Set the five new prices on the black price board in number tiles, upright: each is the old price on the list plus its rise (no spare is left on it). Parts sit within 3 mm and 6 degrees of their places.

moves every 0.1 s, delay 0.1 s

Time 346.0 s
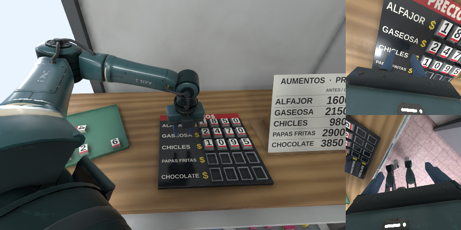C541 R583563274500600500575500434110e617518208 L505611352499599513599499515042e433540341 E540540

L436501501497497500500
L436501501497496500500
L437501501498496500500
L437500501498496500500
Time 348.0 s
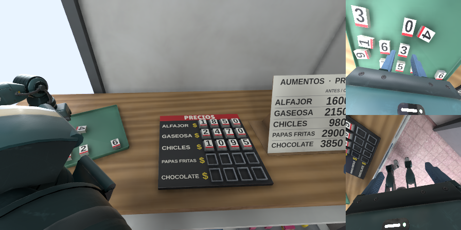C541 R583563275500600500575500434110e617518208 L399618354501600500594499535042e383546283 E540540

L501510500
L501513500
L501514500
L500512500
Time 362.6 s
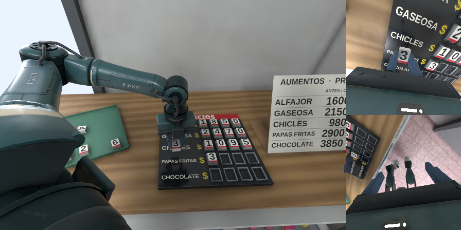C541 R583563275500600500575500434110e617517208 L505613339500600500599500512027e429540340 E540540

L561503492500504499500
L560504492500504500500
L555505492500504500500
L548506494500504499500
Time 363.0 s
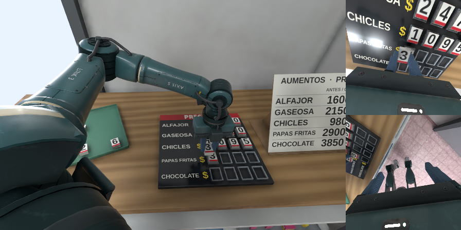C541 R583562275500600500575500434110e617517208 L532614335499600500600501506027e457540345 E540540

L534506496
L521506498500502499500
L509504499
L502501500
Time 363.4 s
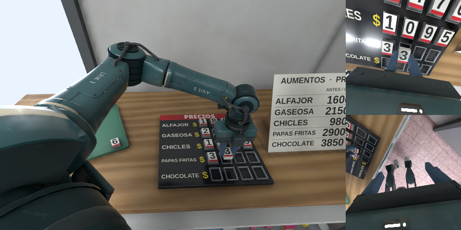C541 R583562275500600500575500434110e617517208 L545616333500600500600500502027e473542344 E540540

hold
hold
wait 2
L499503501500499500500
L499507502
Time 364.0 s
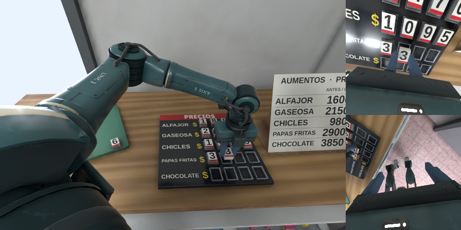C541 R583562275500600500575500434110e617517208 L545616333501600500600499502027e473543344 E540540

L499510501500499500500
L500510500
L500509500
L500508500
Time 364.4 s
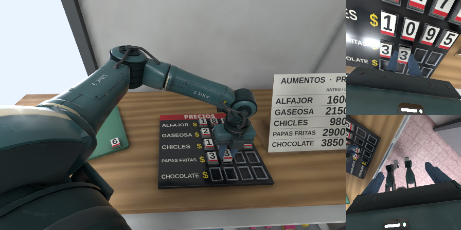C541 R583562275500600500575500434110e617517208 L545620334501600500600499504027e473544344 E540540

L500506500
L500505500
L500504500
hold
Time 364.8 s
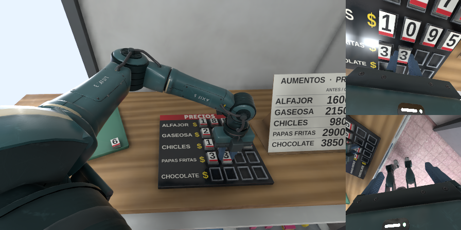C541 R583562275500600501575500434110e617517208 L545622334500600500600500504027e474546344 E540540

hold
L500502500500500500510
L500501500500500500509
hold
L500498500
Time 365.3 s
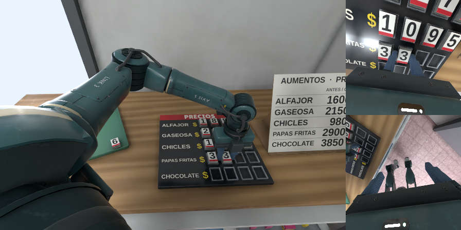C541 R583562275500600500575500434110e617517208 L545623334500600501600500504036e474546344 E540540

L500494500
L500490500e500493500
L500486500e498488501
L498484501e497489501
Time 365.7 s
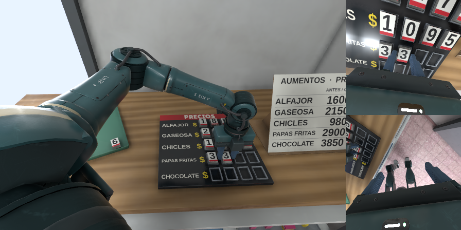C541 R583563275500600500575500434110e617518208 L545621334500600501600500504036e474545344 E540540

L492485502500499500500
L483487503500498500506
L466490505500496500500
L451491509499494500500
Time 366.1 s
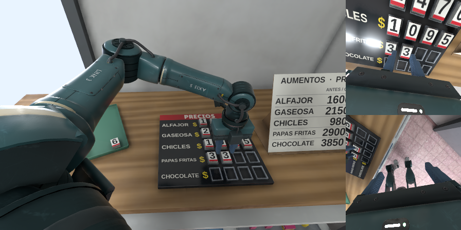C541 R583562275500600501575500434110e617517208 L541614335501600501600499505036e469540345 E540540

L442493511499492500500
L439495511500492501500
L438498511500492501500
L437500511500492501500e437500480
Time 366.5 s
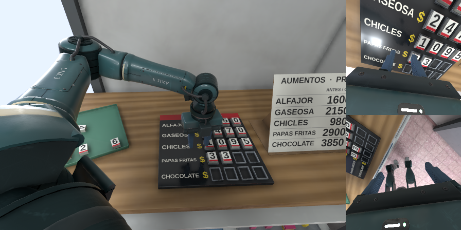C541 R583562275500600500575500434110e617517208 L517611339501600500599499516042e444539344 E540540

L437501511500492501500e440501475
L438500511500492500500
L437500511500492501500
L437501511500492501500
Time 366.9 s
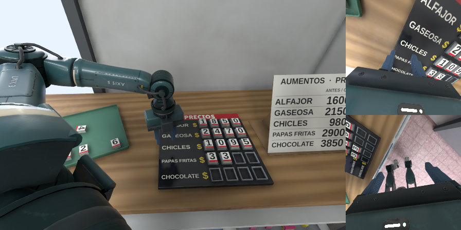C541 R583563275500600500575500434110e617518208 L490611344501600500596499528042e417541333 E540540

L438503511500492501500
L439505511500493501500
L443507510500493501500e471506460
L450509509500494500500e478506466
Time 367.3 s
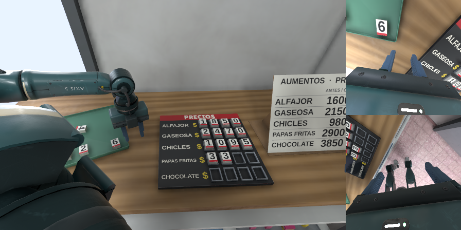C541 R583563275500600500575500434110e617518208 L463612349500600500592499539042e397543315 E540540

L465510507500496500500e487503478
L478509504500497501500e494501489
L490506502
hold
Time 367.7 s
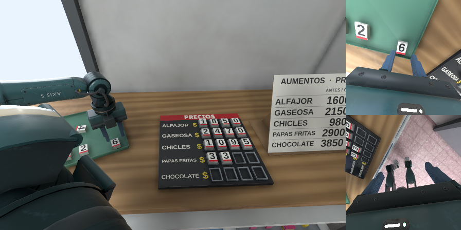C541 R583563275500600500575500434110e617518208 L446616352501600500589499545042e390545305 E540540

hold
hold
L500504500
L500509500500499500500
